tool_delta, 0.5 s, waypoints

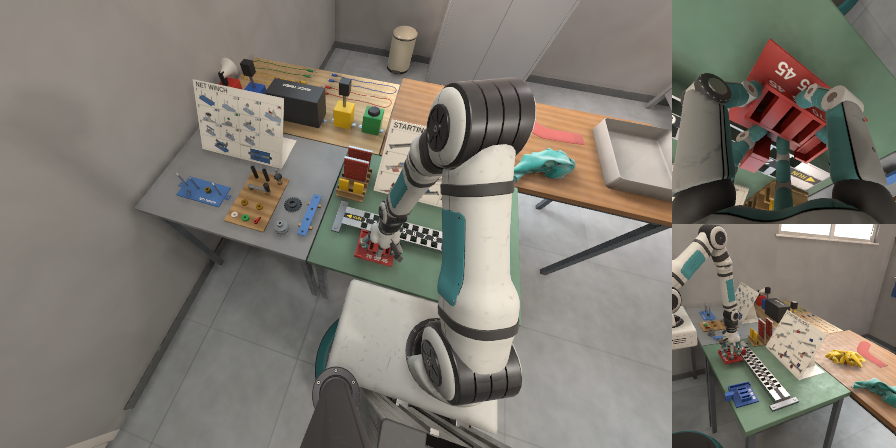R 167 870 364, 0 100 0, -82 0 57, 70, tips 0 -49 146, 33 -11 147, 29 39 146, -19 24 146, -29 -8 146. Base. Camera 925, 0 89 46, 100 0 0

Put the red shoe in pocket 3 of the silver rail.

R497501507500500501485t500519494i476508489m483478491r520494492l518492493 B500500500
